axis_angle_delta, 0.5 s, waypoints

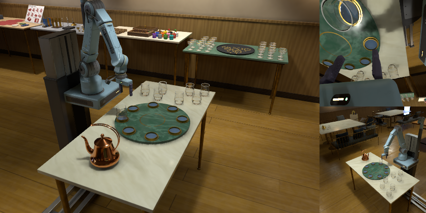R 368 -101 170, 1 0 -100, -97 26 -1, 72. Base. Camera 1139 -1338 827, -34 81 -47, 92 39 0

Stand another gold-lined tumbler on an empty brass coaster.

position: -1.8 18.4 -3.1; rotation: 0.93 0.37 0.04 0.5
